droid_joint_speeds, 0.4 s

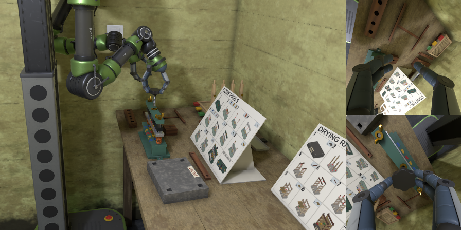R joints -41 -11 131 -37 -102 -124, 353 -70 267, -2 1 -100, -87 50 2, 42, tips 0 -29 145, 12 30 146, -12 30 147. L joints -21 -40 140 -43 -52 -117, 354 195 262, 42 -4 -91, 83 43 36, 44, tips 0 31 145, 12 -30 147, -12 -30 146. Torso joints 785. Base. Camera 55 -1466 700, 25 90 -36, 97 -25 5

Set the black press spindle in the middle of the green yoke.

[0.01, -0.03, -0.04, 0.02, 0.05, 0.07, 0.78, 0.000, 0.000, 0.000, 0.000, 0.000, 0.000, 0.000, 0.000, 0.000, 0.00, 0.00, 0.00, 0.00, 0.00, 0.00, 0.65, 0.000, 0.000, 0.000, 0.000, 0.000, 0.000, 0.000, 0.000, 0.000, 0.000, 0.000, 0.000, 0.000]
